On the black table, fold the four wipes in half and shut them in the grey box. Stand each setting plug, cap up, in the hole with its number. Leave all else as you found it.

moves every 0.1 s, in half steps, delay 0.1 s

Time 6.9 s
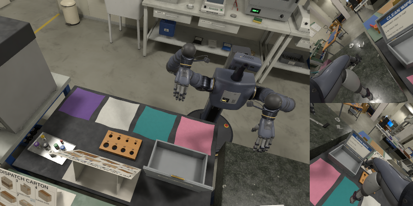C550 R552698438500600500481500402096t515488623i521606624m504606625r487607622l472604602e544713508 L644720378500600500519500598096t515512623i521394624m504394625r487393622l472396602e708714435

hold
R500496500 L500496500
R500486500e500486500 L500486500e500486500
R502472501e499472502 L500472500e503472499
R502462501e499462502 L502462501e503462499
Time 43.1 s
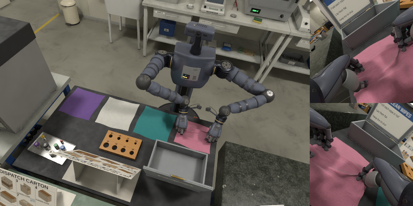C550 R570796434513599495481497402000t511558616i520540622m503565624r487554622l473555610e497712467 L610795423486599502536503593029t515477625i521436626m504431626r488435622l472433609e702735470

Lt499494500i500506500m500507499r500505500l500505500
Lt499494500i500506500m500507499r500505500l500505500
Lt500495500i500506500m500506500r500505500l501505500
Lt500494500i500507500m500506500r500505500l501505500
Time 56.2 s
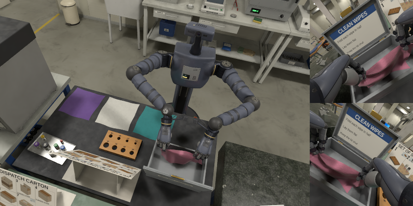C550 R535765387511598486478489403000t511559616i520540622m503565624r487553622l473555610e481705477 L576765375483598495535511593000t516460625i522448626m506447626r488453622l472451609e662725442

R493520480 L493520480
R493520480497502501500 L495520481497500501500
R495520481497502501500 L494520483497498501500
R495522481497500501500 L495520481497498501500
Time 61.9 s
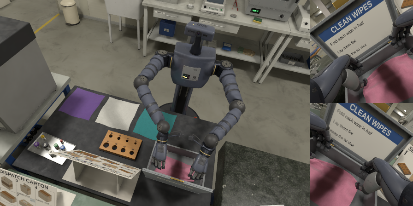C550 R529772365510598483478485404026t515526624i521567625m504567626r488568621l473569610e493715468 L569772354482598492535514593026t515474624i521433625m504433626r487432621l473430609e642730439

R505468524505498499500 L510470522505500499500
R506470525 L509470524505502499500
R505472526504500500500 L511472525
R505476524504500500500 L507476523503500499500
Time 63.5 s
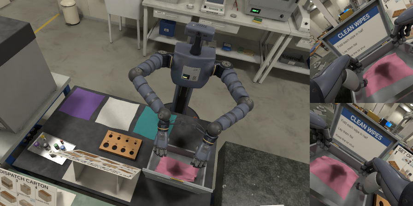C550 R530760379512599489479492403028t515525624i521569625m504569626r487569621l473571610e484705475 L571761367484599498536508593029t515475624i521431625m504431626r487431621l473429609e652723440

R485494558t500497500i500503500m500503500r500503500l500503500 L486494559504500500500t500503500i500498500m500498500r500497500l500497500
R484494563504498498500i500502500 L484496563i500498500e519490504
R483496564t500497500i500503500m500503500r500503500l500503500 L485496565504500500500t500503500i500497500m500497500r500497500l500497500e516486505
R483498564503500499500 L482498566
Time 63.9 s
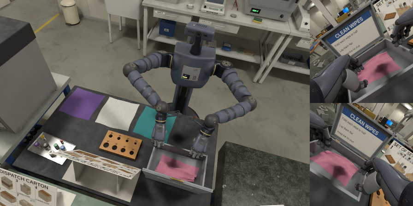C550 R527759392514599491479494402034t515523624i521571625m504572626r487572621l473574610e475703483 L568759380484599500536506593034t515478624i521429625m504429626r487428621l473426609e656722441

R482500563t500497500i500502500m500502500r500502500l500502500 L482498563503502499500t500503500i500497500m500497500r500498500l500498500
R480498562503500499500 L478498561
R480502562i500501500m500501500r500501500l500501500 L478502561r500499500l500498500
R478504561i500501500r500501500 L475506562r500499500
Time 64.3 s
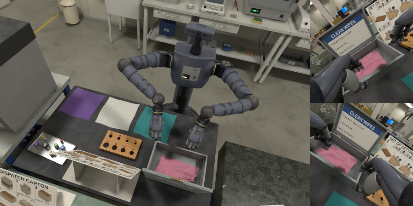C550 R523759406514599492479496402039t515520624i521574625m504574626r487575621l472576610e466702493 L564759394484599502536504593040t515480624i521426626m504425626r487425621l473424609e658720441

R475510562t500499500i500501500m500501500r500501500l500501500e467500548 L471508562r500499500
R474514564500502500500 L469514561503502499500
R472518564i500501500r500501500l500501500 L467520560501504498500t500501500i500499500m500499500r500499500l500499500
R470524563503502499500 L465524560500504500500e475502495
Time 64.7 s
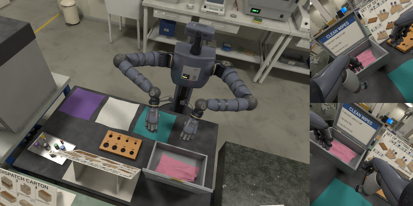C550 R518761420514599492478495402041t514519624i521575625m504575626r487576621l472577610e458703504 L558761407484599502537504593041t515481624i521425626m504425626r487424621l472422609e656720441

R471528562503504499500t501499500i500501500m500501499r500501500 L466526559500504500500t500501500r500499500
R472530560500504500500 L466528559500504500500
R470534559500504500500t500498500i500501500r500501500l500501500 L467534557500504500500t500501500i500499500m500499500r500499500l500499500
R471536557t500499500 L466536554
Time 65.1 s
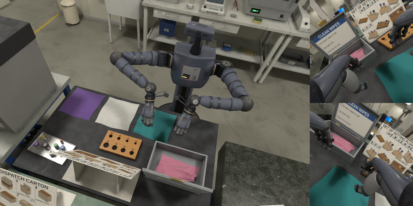C550 R511767434514599492476496403043t515518624i521576625m504576625r487576621l472578610e451708516 L551767421484599503539504592043t515482624i521424626m504424626r487424621l472422609e650722439

R473538554502502501500t500499500m501501500r500501500l500502500 L467538553502502501500i500499500
R475540550 L472540548502502501500
R477542547500502500500t500499500i500501500 L477542544500502500500t501501501m500499500r500499500l500499500
R483540541 L479540541500502500500e465516500
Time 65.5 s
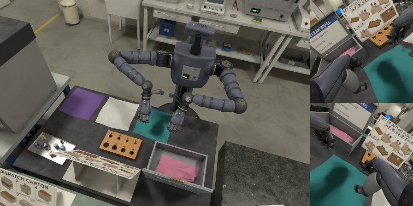C550 R505775446514599492474496403045t515517624i521576625m504577625r487577621l472580610e446716529 L543775432484599503541504591044t514482624i521423626m504423626r487423621l472421609e642727439

R486540536 L482540536t500501500
R487540530 L487538527
R490540522 L491540523
R494536515 L495536516
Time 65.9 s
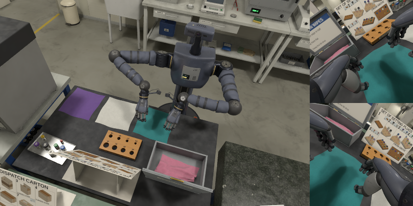C550 R502784454514599492474496404046t515517624i521577625m504577625r487577621l472580610e445722538 L539784440484599503542504591046t515484625i521423626m504423626r487422621l472420609e636732439

R497528510 L496528511
R497516505 L497516505
hold
hold
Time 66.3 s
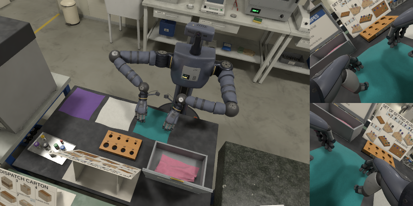C550 R501790456514599492474496404046t515516624i521577625m504577625r487577621l472580610e445724540 L538790443484599503542504591046t515484624i521423626m504422626r487422621l472420609e634736439

hold
R500504500 L502504501
R500510500 L502510501
R502512501 L500512500
R500512500 L501514498
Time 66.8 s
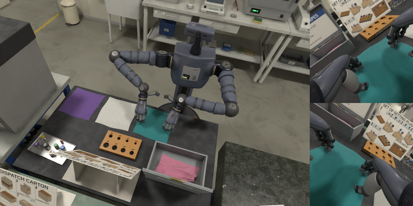C550 R500791456514599492473496404046t515516624i521577625m504577625r487577621l472580610e445724540 L538791443484599503542504591046t515484624i521423626m504422626r487422621l472420609e634737439

R500514500 L500514500e497500501
R500514500 L500514500
R500512500 L500512500
R500510500 L500512500
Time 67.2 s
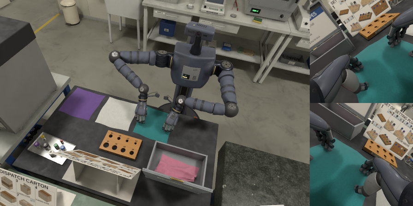C550 R500794456514599492474496404046t515516624i521577625m504577625r487577621l472580610e445725539 L538794443484599503542504591046t515484624i521423626m504422626r487422621l472420609e634737439

R502506501
hold
Lt500499500
hold
Rt500504500i500496500m500497500r500496500l500498499 Lt500495500i500505500m500505500r500504500l500505500
R500504500i500495500m500496500r500495500l500497499 Lm500506500r500505500l500506500
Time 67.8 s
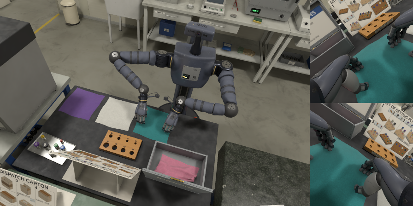C550 R500795456514599492474496404045t515517624i521577625m504577625r487577621l472580610e445725538 L538795443484599503542504591046t515484624i521423626m504423626r487422621l472420609e634738439

Rt500505500r500495500l500496500 Li500506500r500505500l500506500
Ri500495500m500496500r500495500l500494500 Lt500495500i500506500m500506500r500505500l500506500
R499504497i500496500m500496500r500495500l500494500 Lt500495500i500506500m500506500r500505500l500506500
Rt501505500i500496500m500496500r500495500l500495500 Lt500495500i500506500m500506500r500505500l500505500
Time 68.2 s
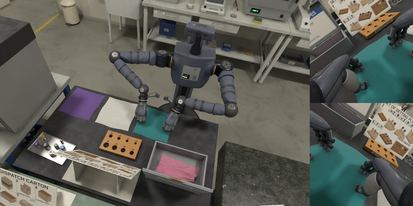C550 R501795457514599492474496404039t514518624i521572625m504573625r487572621l472575609e445725538 L538795443484599503542504591038t515482625i521430626m504427626r487428621l472427609e634738439

Rt501500500i500496500m499496500r500495500l500495500 Lt500495500i500506500m500507499r500505500l500505500
Ri500496500m499496500r500495500l500495500 Lt500495500i500506500m500507499r500505500l500505500
Ri500496500m500496501r500495500l500495500 Lt500494500i500506500m500507499r500505500l500505500
Ri500495500m500496500r500495500l500495500 Lt500494500i500506500m500506500r500505500l500505500
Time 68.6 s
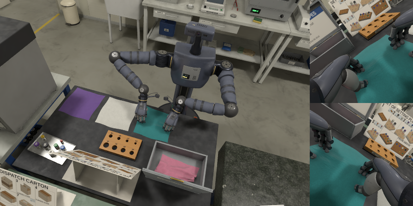C550 R501795456514599492474496404034t514517624i521566625m504567625r487565622l472568609e445725538 L538795442484599503542504591027t515477625i521438626m504433626r487435621l472434609e634738439

Ri500495500m500495500r500495500l500495500 Lt500493499i500507499m500506499r500505500l500505500
Ri500495500m500495500r500495500l500495500 Lt500493499i500507499m500507499r500505500l500505500
Ri500495500m500495500r500495500l501495500 Lt500494500i500506500r500505500l500505500
Rt500502500i500495500m501500500r500495500l501495500 Li500505500m500506500r500505500l501505500
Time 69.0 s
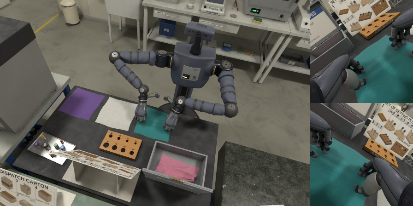C550 R500795456514599492474496404031t515517624i521560625m504564626r487559622l472562609e445725538 L538795442484599503542504591014t515470624i521445625m504437626r487441622l472441609e634738439

Ri500495500m500501500r500495500l500495500 Lt500496500i500506499m500506499r500505500l501505500
Ri500495500r500495500l500495500 Lt500495500i500506498m500507499r500505500l500505500
Ri500495500r500495500l500495500 Lt500494500i500504499m500507499r500505500l500505500
Ri500494500r500495500l500495500 Lt500495500m500504500r500505500l500504500
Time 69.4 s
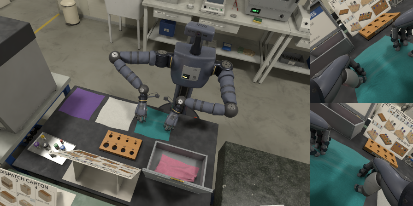C550 R500795456514599492474495404026t515519624i521555626m504565625r487553622l472555609e445725538 L538795442484599503542504591003t515464625i521451625m504441626r487447622l472447609e634738439

Ri500494499r500496500l500495500 Lt500494500m501500500r500505500
Rt501512498i499496498m500498499r500502500l500501500 Lt500492499
Rt502530492i498488494m500493497 Lt500492499m500500499
Rt505543483i498482490m501488495r501502499 Lt500493499i500501500
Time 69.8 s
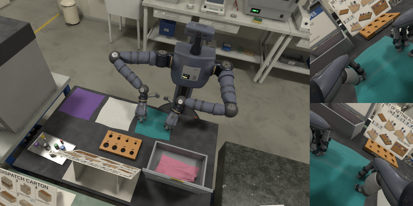C550 R500795456514599492474495404020t515521624i521548625m504564625r487550622l472550609e445725538 L538795442484599503542504591000t515461625i521452625m504442626r487452622l472451609e634738439

Rt505538482i498482490m501488496r501495498 Lt502481492i499510496m500506498
Ri498479489m501491497r501495498l500498500 Lt505465481i497519490m501511495
Rt506528485i497477487m500494499l500496500 Lt507455470i496525486m501515493
Rt502492505i500501500m499504504r500499501 Lt508458472
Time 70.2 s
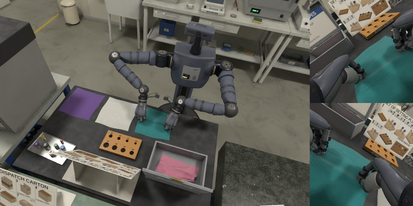C550 R500796456514599492474496404000t513544619i521547624m505552621r488548620l472553609e445725538 L538795442484599503542504591000t514456624i522452625m504442626r487452622l472451609e634738439

Rt503495506i500502501m499502504r499500502 Lt509463475
Rt504496505m500500502 Lt509467478
Rt503500503m500498502
R500500500t503504501m500497501 L500500500500500500500
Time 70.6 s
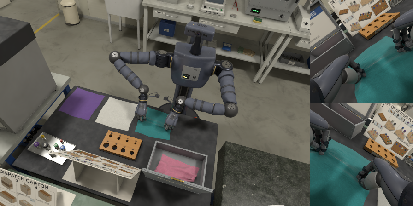C550 R501796456514599492474496404000t512541624i521548625m504553624r488546621l472549609e445725538 L538795442484599503542504591000t512447620i521456623m503442626r487453622l472451609e633738439

Rt503506500m500496501
Rm500495500
Rt504512495i499493497m500497498
Rt506529486i498484493m501492495
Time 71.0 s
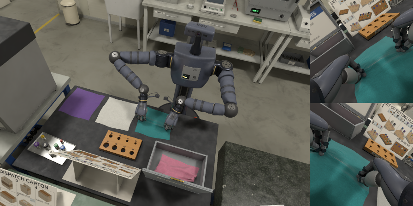C550 R500795456514599492474495404000t513542625i521550625m504551626r487547622l472549609e445725538 L538795442484599503542504591000t512447620i521456623m503442626r487453622l472451609e633738439

Rt508542474i497476487m501488492
Rt509542473i497474486m501486493
Rm501486493
Rt509538475i497477487
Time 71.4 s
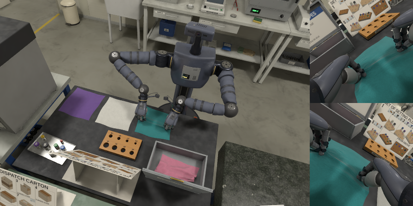C550 R500795456514599492474496404000t512549623i521547625m505552626r487547622l472549609e445725538 L538795443484599503542504591000t512447620i521456623m503442626r487453622l472451609e633738439

R501504498m500485492
hold
hold
hold
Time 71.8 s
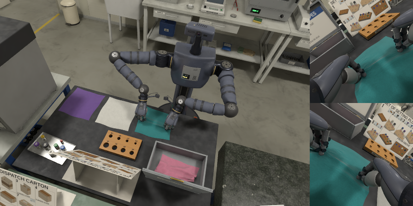C550 R500795456514599492474496404000t513550622i521546624m505552626r487547622l472549609e445725538 L538795443484599503542504591000t512447620i521456623m503442626r487453622l472451609e633738439

hold
hold
hold
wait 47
R503498499 L501496498
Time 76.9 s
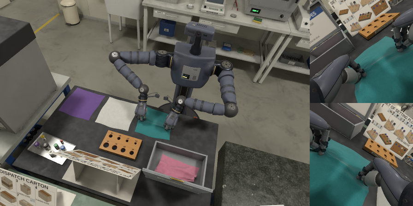C550 R500795456514599492473496404000t513550622i521546624m506553626r487547622l472549609e445725538 L538795443484599503542504591000t512446620i521456623m503442626r487453622l472451609e633738439

R503492499 L501490498
R503486499 L501484498
R500480500 L500482500
R499480502 L500480500
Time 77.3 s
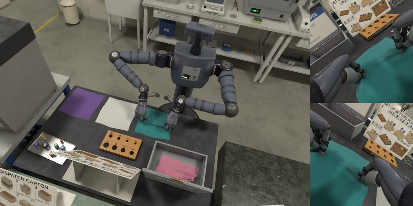C550 R501793456514599492474496404000t513550622i521546624m506553627r487547622l472549609e445725539 L538793442484599503542504591000t512447620i521456623m503442626r487453622l472451609e634737439

R499482502 L500482500
R500484500 L502484501501500498500
R500486500t502497500i500502500m498496498r500504500l500504500 L502486501
R502492501t501496500i501503501m498497499
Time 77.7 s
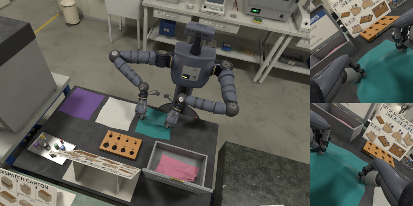C550 R501789456514599492474496404000t513550622i521546624m506553627r487547622l472549609e445724541 L538789442484599503542503591000t512447620i521456623m503442626r487453622l472451609e634735439

Rt502505497i500498500m498495498
Rt503511494i500495498m499494497
R500500500t502503499i501499500m500497499
Rt501496501i501504501m500499500
